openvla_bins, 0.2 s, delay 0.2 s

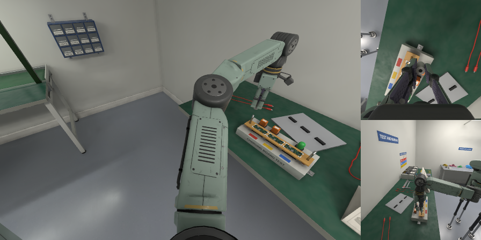R 353 -78 656, 1 75 66, 51 -57 65, 17. Base. Head 23 41. Camera 534, 0 -75 -66

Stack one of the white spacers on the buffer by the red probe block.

128 128 128 128 128 128 0 127 129 131 128 128
